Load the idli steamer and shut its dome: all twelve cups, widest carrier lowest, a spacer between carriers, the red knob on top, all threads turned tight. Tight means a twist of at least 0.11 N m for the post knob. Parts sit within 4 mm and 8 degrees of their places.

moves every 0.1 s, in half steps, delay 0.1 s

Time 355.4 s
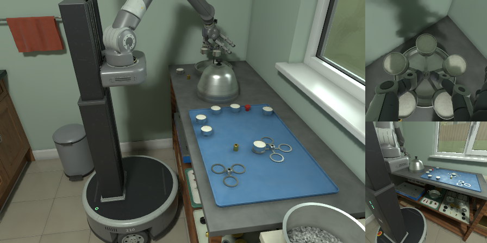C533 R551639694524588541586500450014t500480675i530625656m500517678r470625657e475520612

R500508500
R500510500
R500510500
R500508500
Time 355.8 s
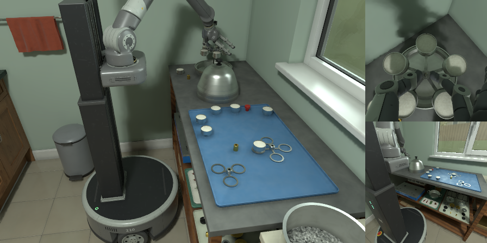C533 R551642694524588541586500450014t500480675i530625656m500517678r470625657e476521613

R500508500
R500510500
R500510500
R500510500
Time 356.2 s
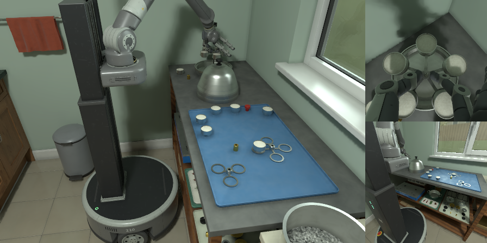C533 R551644694524588541586500450014t500480675i530625656m500517678r470625657e477522613

R500510500
R500510500
R500508500
R500508500
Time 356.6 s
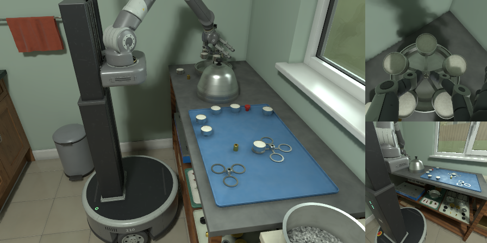C533 R551647694524588541586500450014t500480675i530625656m500517678r470625657e478523614

R500510500
R500510500
R500510500
R500508500
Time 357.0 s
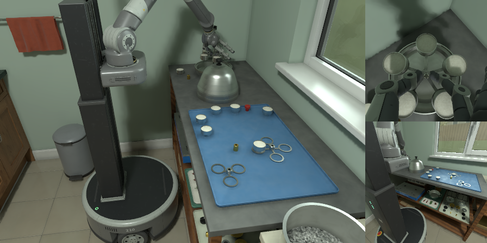C533 R551649694524588541586500450014t500480675i530625656m500517678r470625657e479524614

R500508500
R500508500
R500510500
R500510500
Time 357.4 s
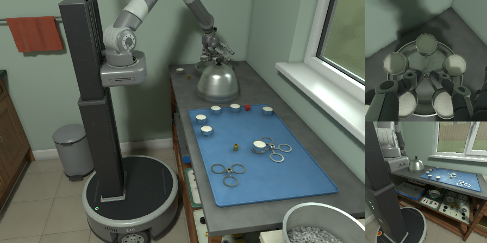C533 R551652694524588541586500450014t500480675i530625656m500517678r470625657e480525614

R500508500
R500508500
R500510500
R500510500
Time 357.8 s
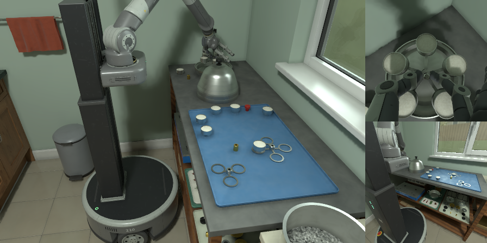C533 R551654694524588541586500450014t500480675i530625656m500517678r470625657e481527615

R500508500
R500508500
R500508500
R500508500
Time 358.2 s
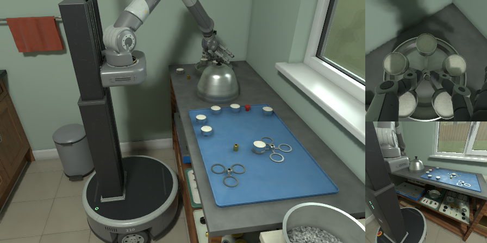C533 R551657694524588541586500450014t500480675i530625656m500517678r470625657e482528615

R500508500
R500510500
R500510500
R500508500
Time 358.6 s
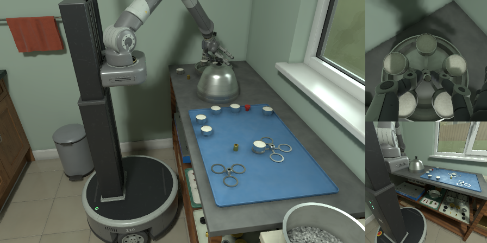C533 R551660694524588541586500450014t500480675i530625656m500517678r470625657e484530615

R500508500
R500508500
R500508500
R500508500
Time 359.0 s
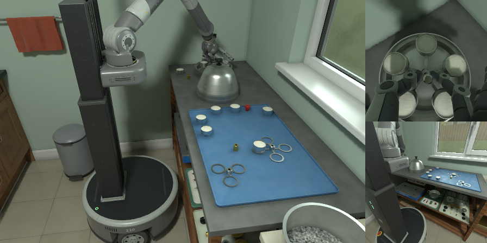C533 R551662694524588541586500450014t500480675i530625656m500517678r470625657e485531616

R500508500
R500506500
R500502500
hold
